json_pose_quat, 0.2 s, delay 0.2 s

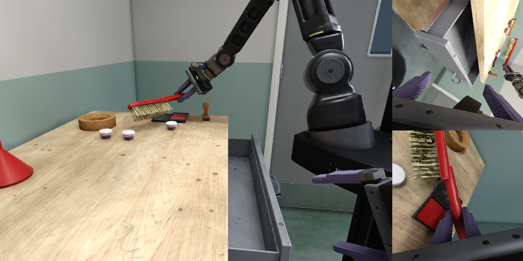R 172 -731 1002, 29 -71 -64, 10 -65 76, 21. L 339 -18 925, -27 -83 -48, -5 -49 87, 110. Camera 765 131 1202, -59 -74 -32, -79 62 1
{"right": {"position": [0.172, -0.731, 1.002], "rotation": [0.407, 0.900, 0.108, 0.115], "gripper": 0.021}, "left": {"position": [0.339, -0.018, 0.925], "rotation": [0.498, 0.856, -0.089, -0.105], "gripper": 0.110}}

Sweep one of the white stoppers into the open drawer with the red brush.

{"right": {"position": [0.153, -0.744, 1.005], "rotation": [0.431, 0.890, 0.103, 0.108], "gripper": 0.000}}
